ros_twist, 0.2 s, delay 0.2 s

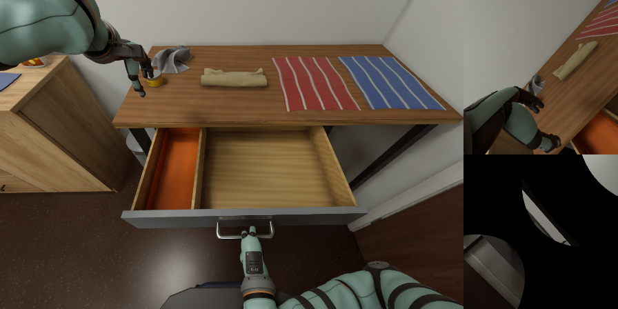R 319 -39 25, 58 -1 -82, 82 0 58, 0, tips 12 34 103, 18 41 105, 2 39 103. L 599 202 281, 9 0 -100, -100 0 -9, 52, tips 13 -7 105, 18 -72 105, 3 -71 105. Base. Head 0 39. Camera 211 0 525, 59 0 -81, 0 -100 0

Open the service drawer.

right_twist: {linear: {x: -0.013, y: 0.000, z: 0.005}, angular: {x: 0.00, y: 0.00, z: 0.00}}
right_gripper: {position: 0.000}
right_thumb: {thumb_x: 0.000, thumb_y: 0.000, thumb_z: 0.000}
right_index: {index_x: 0.000, index_y: 0.000, index_z: 0.000}
right_middle: {middle_x: 0.000, middle_y: 0.000, middle_z: 0.000}
left_twist: {linear: {x: 0.000, y: 0.000, z: 0.000}, angular: {x: 0.00, y: 0.00, z: 0.00}}
left_gripper: {position: 0.053}
left_thumb: {thumb_x: 0.000, thumb_y: 0.000, thumb_z: 0.000}
left_index: {index_x: 0.000, index_y: 0.000, index_z: 0.000}
left_middle: {middle_x: 0.000, middle_y: 0.000, middle_z: 0.000}
cmd_vel: {linear: {x: 0.000, y: 0.000}, angular: {z: 0.00}}
head: {pan: 0.00, tilt: 0.00}
